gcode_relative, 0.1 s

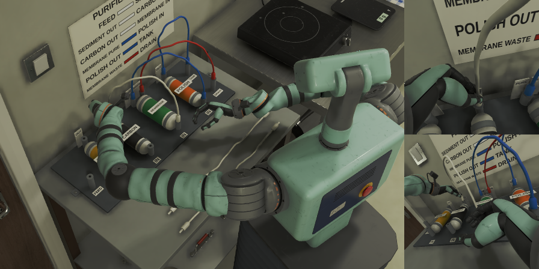R 450 61 119, -11 93 -34, 99 12 0, 25, tips 13 20 104, 18 58 105, 3 58 105. L 674 270 110, 27 -52 -81, -89 -46 -1, 3, tips 14 -29 106, 18 -43 106, 4 -46 106. Base. Camera -406 698 1411, 50 -37 -78, -58 -81 2

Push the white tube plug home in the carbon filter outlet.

T2 G91 G1 X0.3 Y-0.2 Z-1.5 A0.0 B0.0 C0.0 S0.0
